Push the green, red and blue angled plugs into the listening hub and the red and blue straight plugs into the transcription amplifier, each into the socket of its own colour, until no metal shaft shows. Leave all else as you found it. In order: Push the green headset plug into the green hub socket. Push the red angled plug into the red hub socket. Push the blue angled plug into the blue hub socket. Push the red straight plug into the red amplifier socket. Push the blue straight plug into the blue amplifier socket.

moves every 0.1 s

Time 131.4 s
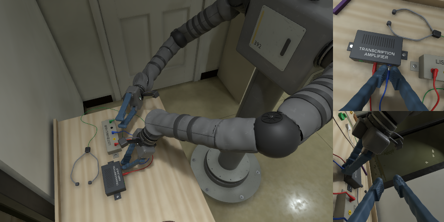C551 R458662364476489404488402514022e517656497 L461692336447583481466500594005e559598312

L494500498
hold
hold
hold
hold
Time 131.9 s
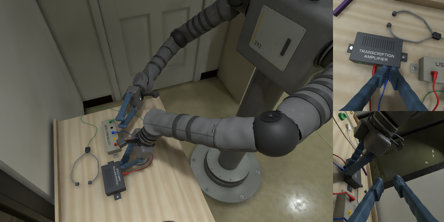C551 R458662364476489404488402514022e517656497 L460692335447583481466500594002e559599312

hold
L497502499500497500500
hold
L497501499500497500500
hold
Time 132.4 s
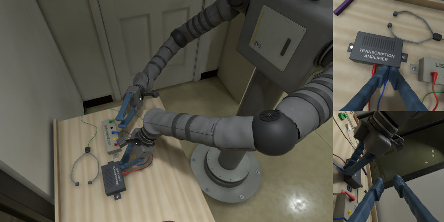C551 R458662364476489404488402514022e517656497 L460692336447583480464500593002e558599313

hold
hold
L500500500
hold
hold
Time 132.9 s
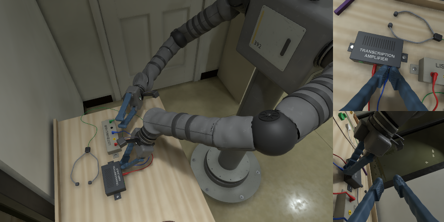C551 R458662364476489404488402514022e517656497 L460692336448583479463500593002e558599313

hold
hold
hold
hold
hold
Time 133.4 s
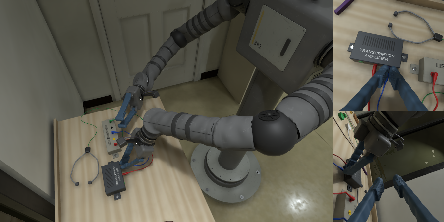C551 R458662364476489404488402514022e517656497 L460692336448583479463500593002e558599313

hold
hold
hold
hold
L499500500500500500514
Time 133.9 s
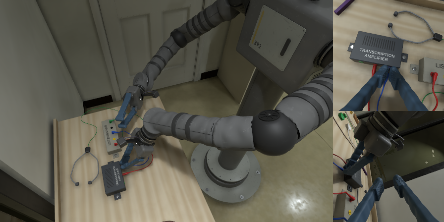C551 R458662364476489404488402514022e517656497 L460692336448583479463500593002e558599313

hold
hold
hold
hold
hold
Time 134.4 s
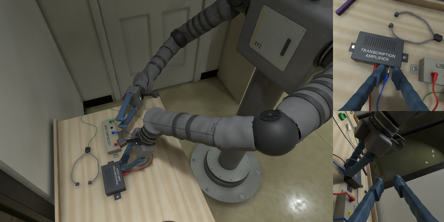C551 R458662364476489404488402514022e517656497 L460691335448583479463500593015e558598313

L498502501
Le496493506
Le493484510
L498502502e490478515
L498502502500501500500e489476517
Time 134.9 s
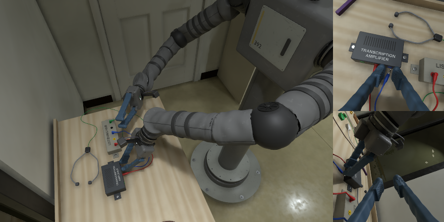C551 R458662364476489404488402514022e517656497 L460691335447582479463500593015e557594315

L499503501498502504500e492480513
L500505501496504510500e498490504
L502506501495506515500e503502495
L504507501494507517500e506511489
L505506504495506514500e498500502
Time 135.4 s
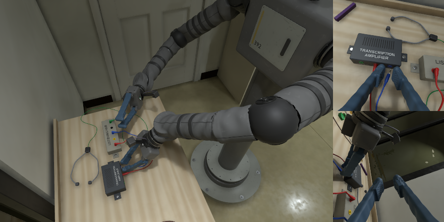C551 R458662364476489404488402514022e517656497 L461693335434572478469500595016e556591316

R500500500 L504503504495505510500e488482523
L502501503e484476530
L502500499e489482523
L501500497499500501500
hold
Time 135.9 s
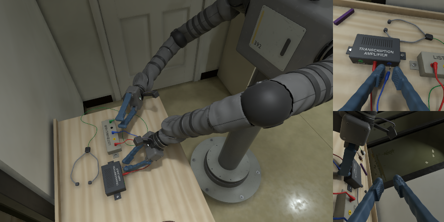C551 R458662364476489404488402514022e517656497 L461694336429566478472502596016e553585323

R500500500
L500500500
hold
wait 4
L500501499501500493500e500495502
L500502500503501487500e500492502
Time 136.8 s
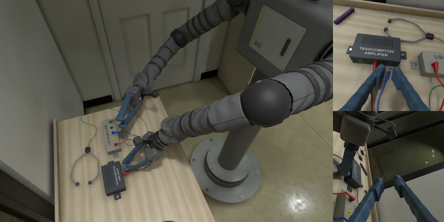C551 R458662364476489404488402514022e517656497 L461694336431569478472503596016e552585323

L499501501504506485500e503492496
L500501502505513486500e507494489
L500501501504517489500e509497485
L500500501504518492500e508498487
L500502501503513496500e506502490
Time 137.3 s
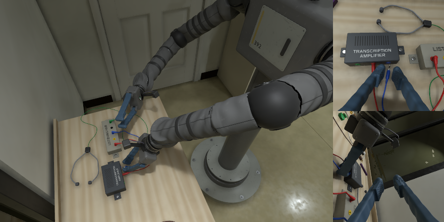C551 R458662364476489404488402514022e517656497 L461695336441580493489501599016e554583320

L500503501e504505492
L500504501501503499500e502506495
hold
hold
hold
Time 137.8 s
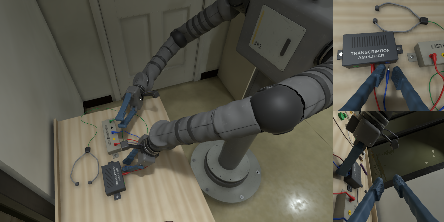C551 R458662364476489404488402514022e517656497 L461695336442581496494500600016e555584318

hold
hold
L500502500500500500492
L500502500500500500492
L500502500500500500492
L500503500500500500493
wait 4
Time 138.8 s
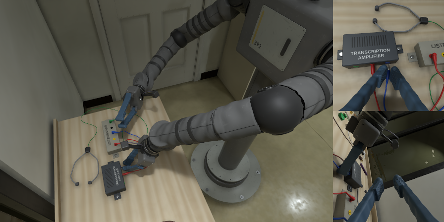C551 R458662364476489404488402514022e517656497 L461695336442581496494500600006e556584318

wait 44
L500501500500500500512
Le502504496
hold
hold
hold
hold
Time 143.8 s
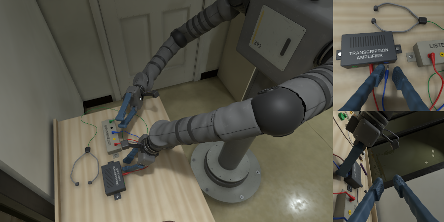C551 R458662364476489404488402515022e517656497 L461695337442581497494500600018e556585317

hold
L500502498500499500482
hold
hold
hold
hold
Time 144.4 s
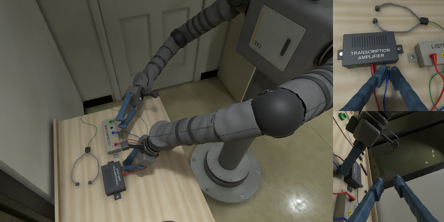C551 R458662364476489404488402514022e517656497 L461695336442581496494500600006e556585317

hold
L500501500
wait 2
L502499501
L503498501500499500500e503501494
L503496501500495500500e504504493
L502494500500489500500e503507494
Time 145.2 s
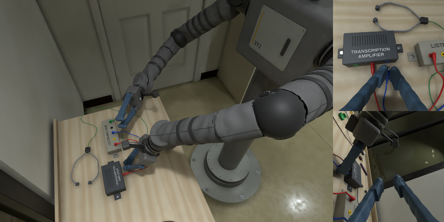C551 R458662364476489404488402514022e517656497 L462695336442581495492500600005e557586315

L501494500500485500500e502509496
L501494500500483500500e500511499
L501495500500483500500e499512500
L500495500500485500500e498508503
L500496500500489500500
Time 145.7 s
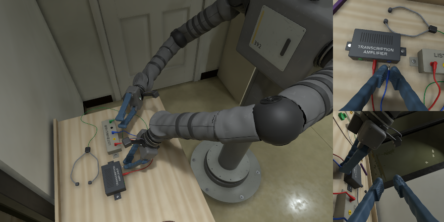C551 R458662364476489404488402514022e517656497 L463693337444581483471500596005e557589315

L499498500
L498499499
L496500499
L496500499
L496500499
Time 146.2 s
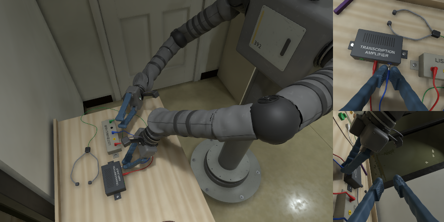C551 R458662364476489404488402514022e517656497 L462692336445581480466500594005e556590316

hold
hold
hold
hold
L498500499
L497500499
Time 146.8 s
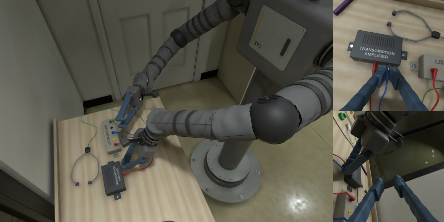C551 R458662364476489404488402514022e517656497 L461692336445581480466500594005e556590316

L495500498
L495500498
hold
hold
hold
L498500499500499500510
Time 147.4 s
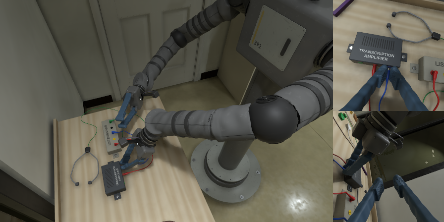C551 R458662364476489404488402514022e517656497 L460692336445581480466500594005e556591316

hold
hold
hold
hold
hold
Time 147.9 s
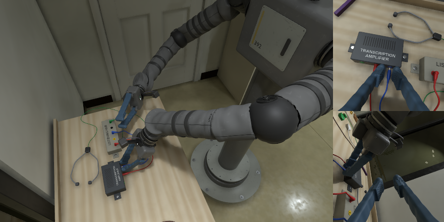C551 R458662364476489404488402514022e517656497 L460692335446582480465500594015e556591316

L498502501500501499500
L504504503502501493500e499504501
L511507505504500486500e499507501
L517510507507500480500
L520510508508500479500
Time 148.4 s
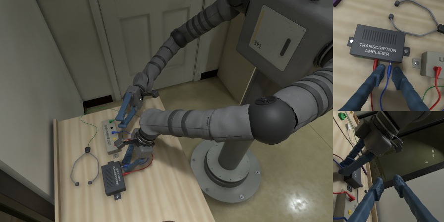C551 R458662364476489404488402514022e517656497 L463694336458589484465501594016e555592317

L516507507506501484500
R500500500 L509504505504501491500
hold
hold
hold
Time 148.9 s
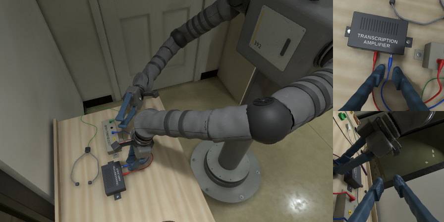C551 R458662364476489404488402514022e517656497 L466695338468594488466500594016e555594318

L500500500500500500484
hold
hold
hold
hold
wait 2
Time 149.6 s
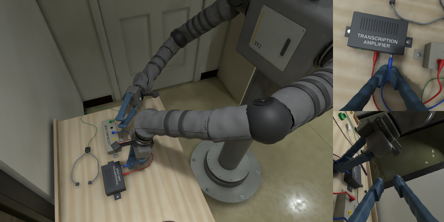C551 R458662364476489404488402514022e517656497 L466695338468594488466500594003e555594318

L498500499
L496500498
L492500497
L490500496
L489499495
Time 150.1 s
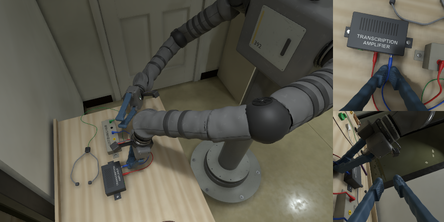C551 R458662364476489404488402514022e517656497 L466696338469594489466500594003e554594319

L488499495
hold
hold
hold
hold
L495499497
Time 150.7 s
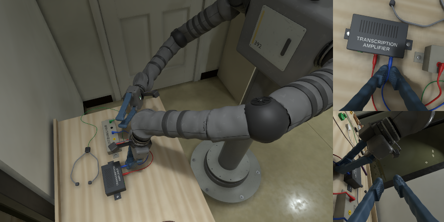C551 R458662364476489404488402514022e517656497 L465696337469594489466500594003e554595319

L498499499
L500499499
L501499500
hold
hold
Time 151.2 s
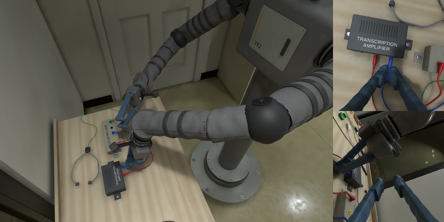C551 R458662364476489404488402514022e517656497 L465695337468594488466500594003e554595319

hold
R500500500500500500538 L501499500500500500510
L502499500500500500508
hold
L501500500
hold
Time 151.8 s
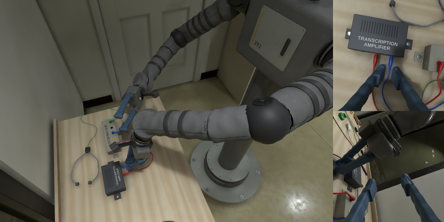C551 R458662364476489404488402514060e517656497 L465695337468594488466500594014e555594318

R500500500
R501499500 L500499501
R503498502 L501494501
R507496506 L504486501500500500540
R514492513 L511471502501500500540
R521487518 L520457504502500501540
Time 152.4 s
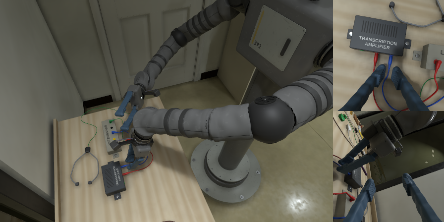C551 R459661366475489404488402514060e518656500 L466692338468594489466500594014e556591317

R526484522 L530445506503501502540
R527483523 L538440507504502502540
R523486519 L536447506504502502525
R517490514 L529458505e525466480
R510494508 L518475503e515479490
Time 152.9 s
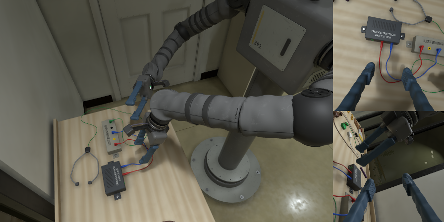C551 R469655374475489404488402514060e522655511 L479671340464593493468495595060e567574305

Le507488496
hold
hold
hold
hold
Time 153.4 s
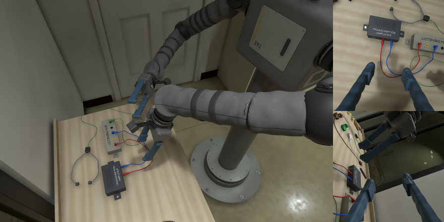C551 R470654375476489404488402514060e523655512 L481668340465593494468494595060e568571304

hold
hold
hold
hold
hold
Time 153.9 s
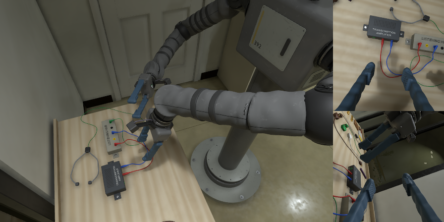C551 R470654375476489404488402514060e523655512 L481668340465593494468494595060e568571305

done
